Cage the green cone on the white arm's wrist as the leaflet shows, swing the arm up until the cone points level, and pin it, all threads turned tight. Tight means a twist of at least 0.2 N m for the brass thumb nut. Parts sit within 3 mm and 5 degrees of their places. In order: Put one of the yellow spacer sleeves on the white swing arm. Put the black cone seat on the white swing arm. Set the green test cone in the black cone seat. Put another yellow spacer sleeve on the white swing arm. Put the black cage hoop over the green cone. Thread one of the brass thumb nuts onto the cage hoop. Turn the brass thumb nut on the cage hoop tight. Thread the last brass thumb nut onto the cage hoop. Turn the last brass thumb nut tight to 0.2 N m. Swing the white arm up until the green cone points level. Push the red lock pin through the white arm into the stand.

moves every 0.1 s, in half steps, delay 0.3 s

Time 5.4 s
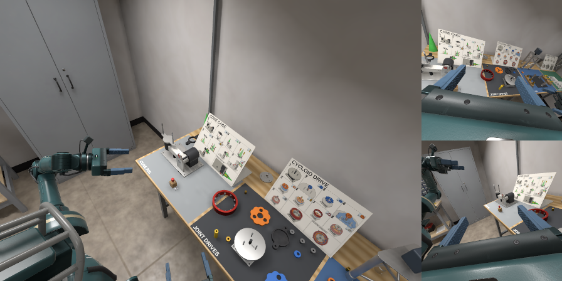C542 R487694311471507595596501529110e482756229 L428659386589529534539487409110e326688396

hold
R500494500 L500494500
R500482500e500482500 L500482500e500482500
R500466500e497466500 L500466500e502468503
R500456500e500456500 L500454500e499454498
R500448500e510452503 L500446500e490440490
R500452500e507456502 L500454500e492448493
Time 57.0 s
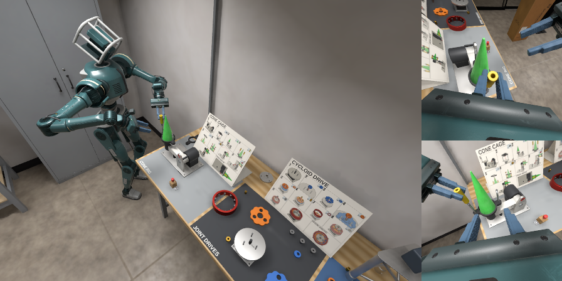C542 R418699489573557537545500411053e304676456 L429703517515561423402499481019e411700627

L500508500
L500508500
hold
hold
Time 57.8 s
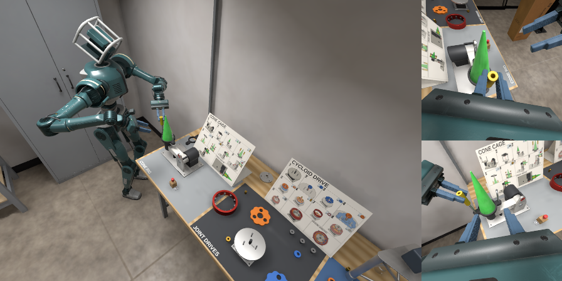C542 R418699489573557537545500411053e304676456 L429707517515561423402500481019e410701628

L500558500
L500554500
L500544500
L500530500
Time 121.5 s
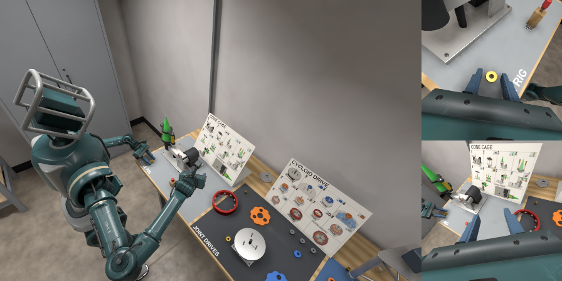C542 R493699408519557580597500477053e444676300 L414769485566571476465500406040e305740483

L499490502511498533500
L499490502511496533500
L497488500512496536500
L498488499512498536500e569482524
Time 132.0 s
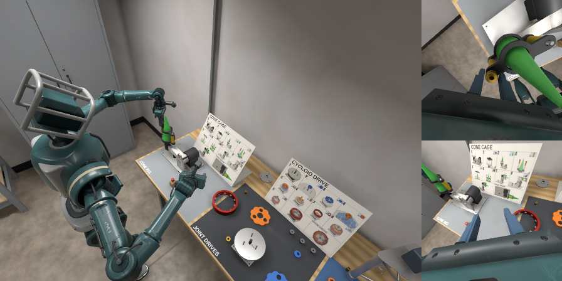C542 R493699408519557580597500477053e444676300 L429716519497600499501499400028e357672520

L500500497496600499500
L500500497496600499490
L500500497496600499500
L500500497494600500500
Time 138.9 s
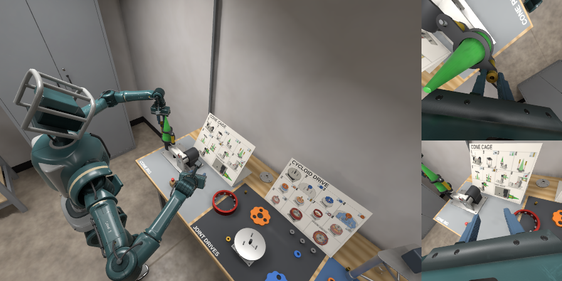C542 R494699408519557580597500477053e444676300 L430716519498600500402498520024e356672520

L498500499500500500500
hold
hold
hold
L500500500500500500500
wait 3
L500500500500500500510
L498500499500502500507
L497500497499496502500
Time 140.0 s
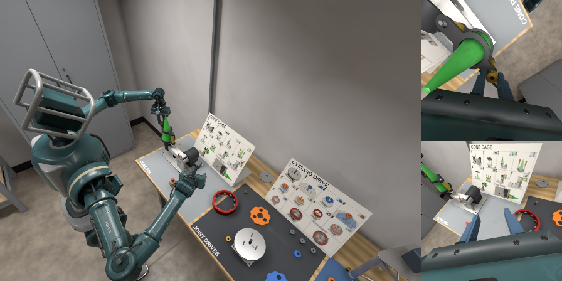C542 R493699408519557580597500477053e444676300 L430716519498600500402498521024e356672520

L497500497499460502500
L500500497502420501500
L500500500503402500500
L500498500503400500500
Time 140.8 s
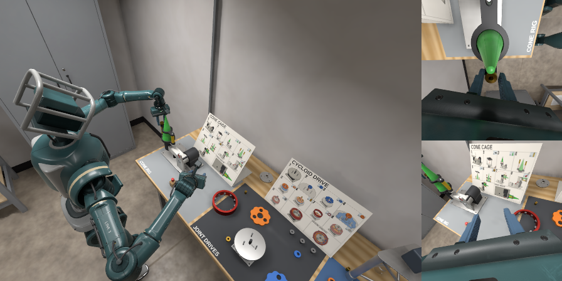C542 R493699408519557580597500477053e444676300 L429716519498600499415498447031e356673520

L500500500503398500500
L500500500500414500486
L500500500500482500500
L500500500500558500500
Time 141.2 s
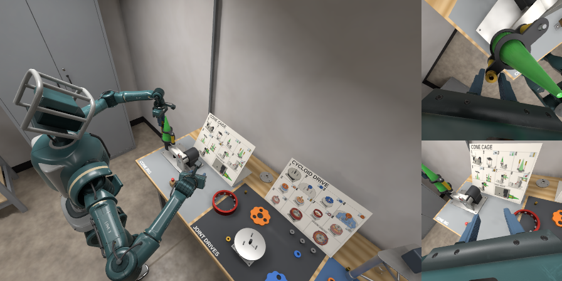C542 R493699408519557580597500477053e444676300 L429716519498600500477499403031e356673520

L500500500497594500500
L498500499497600500500
L500500497497598500500
L500500497497600500490
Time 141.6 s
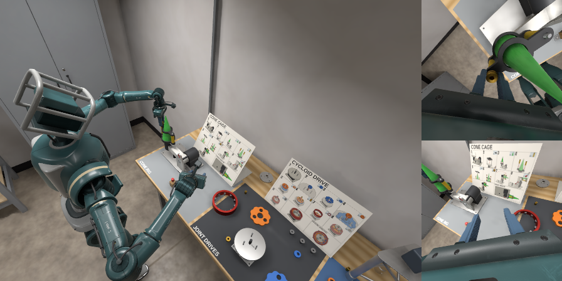C542 R493699408519557580597500477053e444676300 L429716519498600500473499404024e356673520

L500500497497602500500
L500500497496600502500
L498500496496600502500
L497500497496592502510
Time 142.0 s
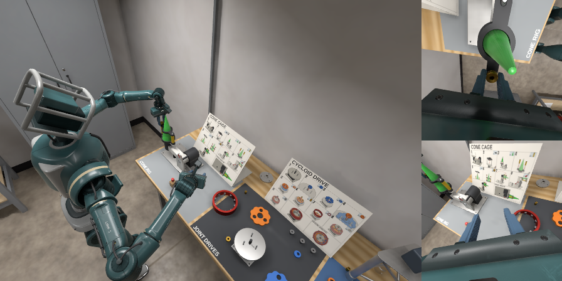C542 R493699408519557580597500477053e444676300 L430716519498600500414498449024e356673520

L497500497497562500507
L497500497499518502500
L500500500502464501500
L502500501502420501500
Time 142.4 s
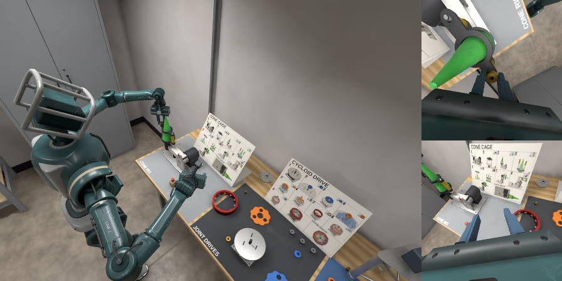C542 R494699408519557580597500477053e444676300 L429716519498600499401498516030e356673520

L500500500503404500500
L500500500503400500500
L500500500501398498500
L500500500501396498500
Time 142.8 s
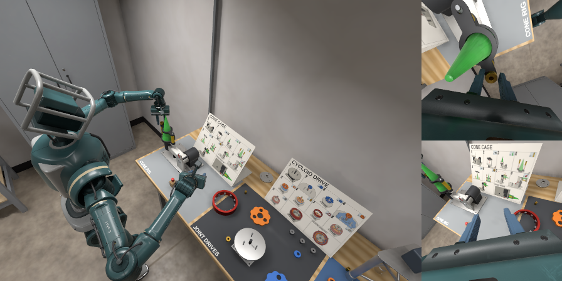C542 R493699408519557580597500477053e444676300 L429716519497600499402497482031e357673520

L500500500503398500500
L500500500502400501500
L501500498502398501500
L500500500503412500486
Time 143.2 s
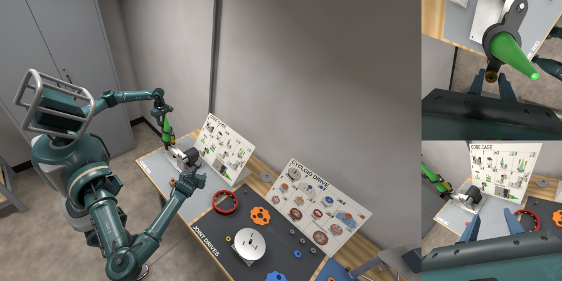C542 R493699408519557580597500477053e444676300 L429716519498600499442498418031e356673520

L500500500500484500500
L500500500498560499500
L501500498497594500500
L501500498497600500500
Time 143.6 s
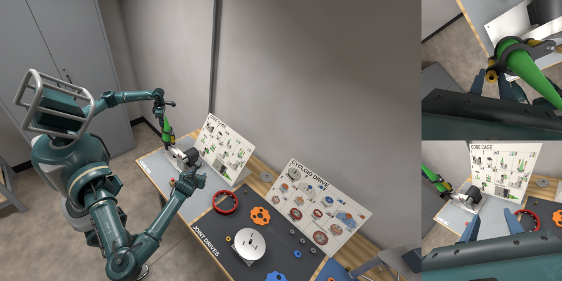C542 R493699408519557580597500477053e444676300 L429716519498600500503500400025e356674520

L500500497497600500500
L500500497497600500490
L500500497497600500500
L500500497496600502500
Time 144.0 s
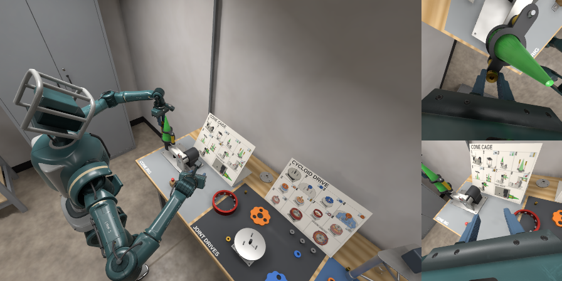C542 R493699408519557580597500477053e444676300 L429716519498600499439498421024e356673520

L498500496496598502500
L498500496496594502500
L498500496496560502500
L497500497499520502500
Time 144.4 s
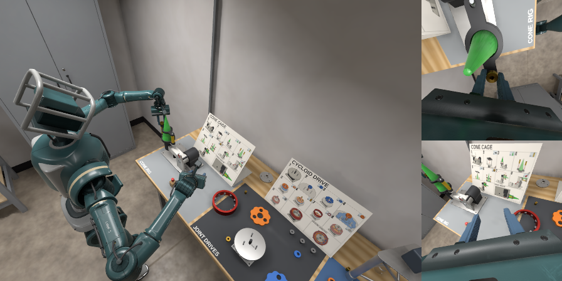C542 R493699408519557580597500477053e444676300 L430716519498600500401498484024e356673520

hold
hold
L498500499500500500500
hold
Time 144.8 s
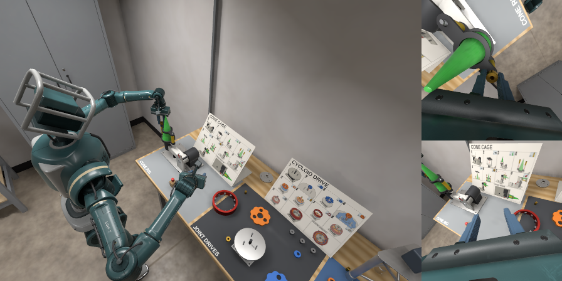C542 R494699408519557580597500477053e444676300 L430716519498600500402498519024e357673520

hold
hold
L500500500500500500500
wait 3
L498500499500502500510
L497500497499498502507
L497500497499460502500
L498498499502420501500
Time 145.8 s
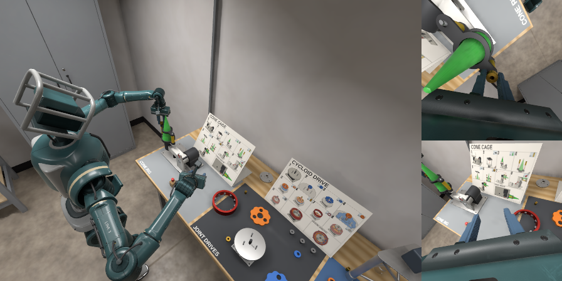C542 R493699408519557580597500477053e444676300 L430716519498600500402498520024e357673520

L500500500503404500500
L500500500503400500500
L500500500503400500500
L500500500503400500500
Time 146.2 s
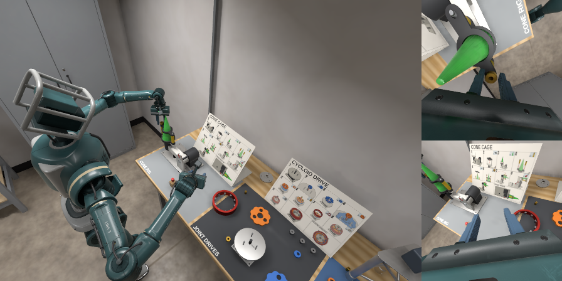C542 R493699408519557580597500477053e444676300 L429716519497600499400497491031e357673520

L500500500502398501500
L500500500502398501500
L501500498503398500500
L500500500503414500485
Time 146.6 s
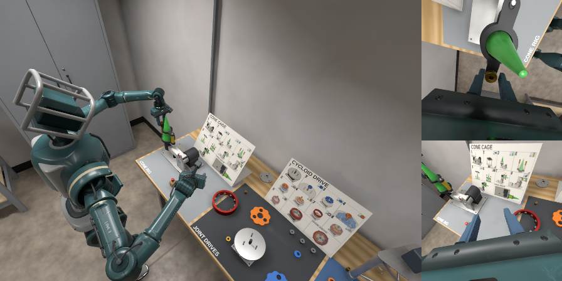C542 R493699408519557580597500477053e444676300 L429716519498600499434498425031e356673520

L500500500500484500500
L500500500497558500500
L501500498497594500500
L500500497497600500500
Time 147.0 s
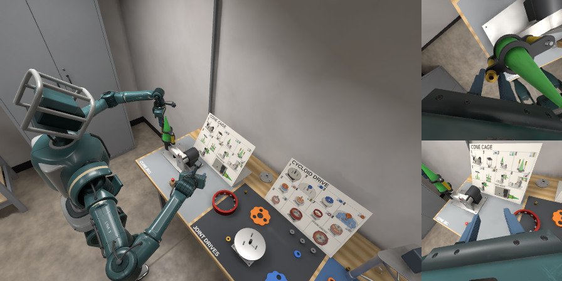C542 R493699408519557580597500477053e444676300 L429716519498600499501499400025e356674520

L500500497497600500500
L500500497497598500490
L500500497497598500500
L500500497496602502500
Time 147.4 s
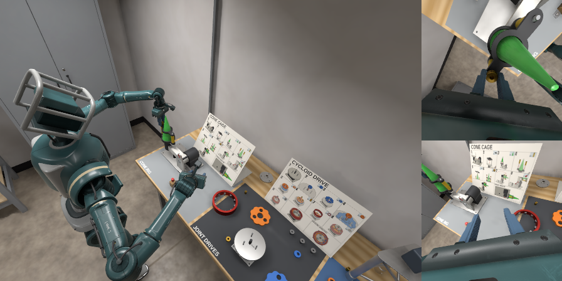C542 R493699408519557580597500477053e444676300 L429716519498600499446498416024e357673520

L498500496496600502500
L498500496496594502510
L498500496496562502507
L498500499499518502500
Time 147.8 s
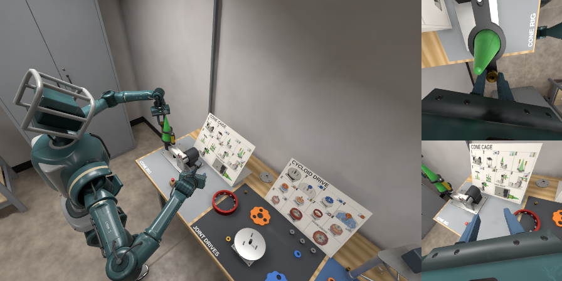C542 R493699408519557580597500477053e444676300 L430716519498600500403498475024e357673520

L499500502500464500500
L499500502503420500500
L500500500503402500500
L500500500502400501500
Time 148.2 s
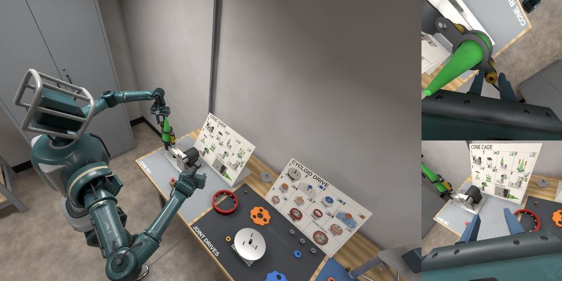C542 R493699407519557580597500477053e444676300 L429716519497600499402497521031e357673520

L500500500502398501500
L500500500503400500500
L500500500503398500500
L500500500503398500500
